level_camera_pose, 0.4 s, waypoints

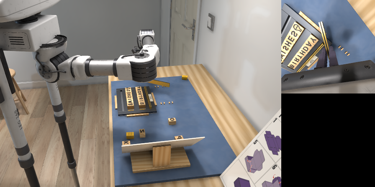R 20 596 1184, 0 100 0, 48 -1 88, 7. Base. Camera 677, -1 50 86, 100 3 0
R505649546500600500548499588007 B500500500

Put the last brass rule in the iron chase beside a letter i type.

R484649530500600500590500543000
